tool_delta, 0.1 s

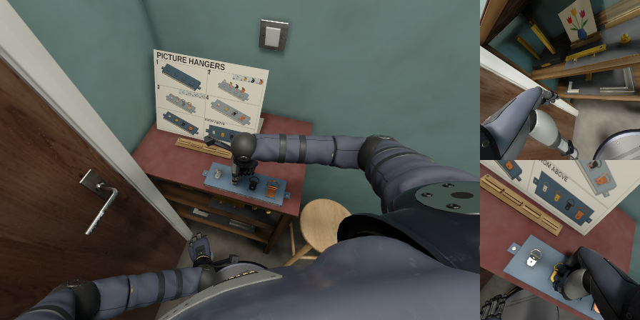R -16 645 331, -22 90 -39, 27 44 86, 0, tips 14 36 124, 18 46 123, 6 44 68, -10 42 60, -22 41 55. L -131 894 139, 0 100 0, 37 0 -93, 96, tips 15 12 123, 21 -106 124, 4 -106 125, -13 -107 122, -28 -104 102. Base. Head -21 57. Camera 1535, 0 84 54, 100 0 0

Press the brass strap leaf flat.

R499501506500499500500t501505498i500506502m500500500r500500499l501500499 L500500500500500500500 B500500500 E500500
